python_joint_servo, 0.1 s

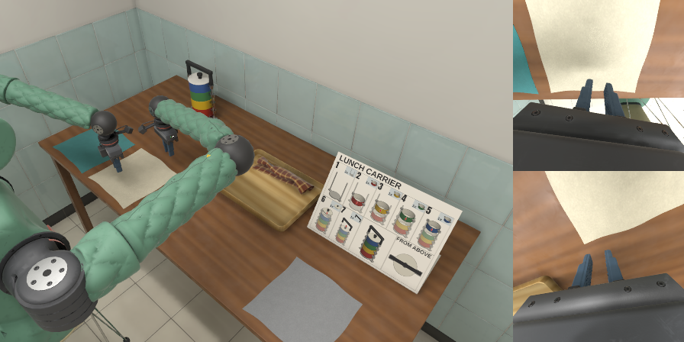R joints 92 2 -102 84 93 -78 -87, 729 259 884, -1 0 -100, 20 98 0, 24. L joints 105 71 -120 134 82 -76 47, 538 340 880, 0 0 -100, -26 -97 0, 22. Torso joints 639. Base. Camera 14 -840 1931, 55 49 -68, 66 -75 -1
right.servo_j([1.602, 0.034, -1.778, 1.466, 1.621, -1.365, -1.519])
right.gripper.move(0.024)
left.servo_j([1.835, 1.246, -2.091, 2.337, 1.435, -1.321, 0.824])
left.gripper.move(0.022)
torso.move(0.639)
base.move(0.000, 0.000, 0.000)

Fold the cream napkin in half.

right.servo_j([1.589, -0.033, -1.779, 1.409, 1.615, -1.358, -1.616])
left.servo_j([1.827, 1.305, -2.101, 2.388, 1.402, -1.330, 0.944])
torso.move(0.637)
